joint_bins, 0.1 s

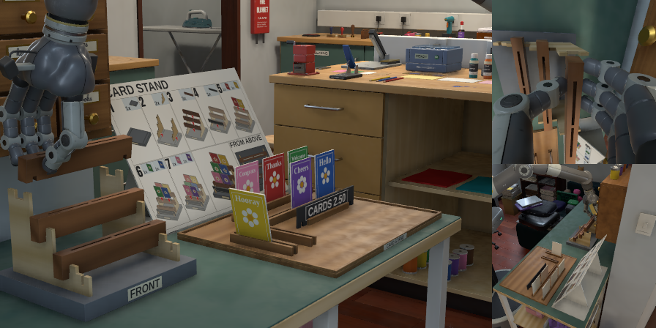R joints -21 54 -1 55 -26 67 25, 810 245 207, 27 -3 -96, 91 -32 27, 14, tips 0 -20 175, 30 18 177, 0 18 178, -30 18 178. Torso joints 761. Base. Camera 173 1230 448, 30 -93 -22, -95 -31 0

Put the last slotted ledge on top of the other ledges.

127 132 128 122 127 131 127 1 128 128 128 128 128 128 128 128 128 128 128 128 128 128 128 128
